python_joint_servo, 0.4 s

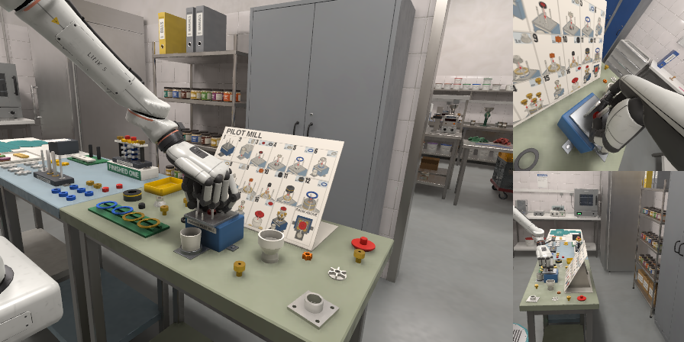R joints 4 1 132 -71 48 98, 522 -146 76, 9 -2 -100, 35 -94 5, 7, tips 24 46 154, 25 86 156, 9 64 90, -14 61 80, -31 59 72. Torso joints 513. Base. Camera 3 -631 371, 80 55 -25, 57 -82 5
arm.servo_j([0.066, 0.012, 2.301, -1.231, 0.835, 1.712])
arm.gripper.move(0.007)
arm.move_thumb(0.024, 0.046, 0.154)
arm.move_index(0.025, 0.086, 0.156)
arm.move_middle(0.009, 0.064, 0.090)
arm.move_ring(-0.014, 0.061, 0.080)
arm.move_little(-0.031, 0.059, 0.072)
torso.move(0.513)
base.move(0.000, 0.000, 0.000)

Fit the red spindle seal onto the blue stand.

arm.servo_j([0.066, 0.006, 2.302, -1.227, 0.837, 1.709])
arm.gripper.move(0.010)
arm.move_thumb(0.024, 0.045, 0.154)
arm.move_index(0.025, 0.087, 0.156)
arm.move_middle(0.009, 0.063, 0.098)
arm.move_ring(-0.014, 0.059, 0.086)
arm.move_little(-0.031, 0.057, 0.078)
